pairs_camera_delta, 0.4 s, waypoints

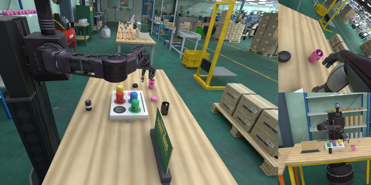R 47 -83 937, -8 88 48, 69 -30 66, 57, tips 12 5 105, 20 74 105, 5 74 105, -9 34 55, -18 33 50. Base. Camera 1343, 7 -87 -48

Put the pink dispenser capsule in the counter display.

position x=+43 y=-28 z=+84 rotation rx=+0.3 ry=+0.3 rz=-0.4 grip=-1 thumb thumb_x=+0 thumb_y=+0 thumb_z=+0 index index_x=+0 index_y=+1 index_z=+0 middle middle_x=+0 middle_y=+1 middle_z=+0 ring ring_x=+0 ring_y=+0 ring_z=+0 little little_x=+0 little_y=+0 little_z=+1 | base forward=+0 left=+0 turn_left=+0.0
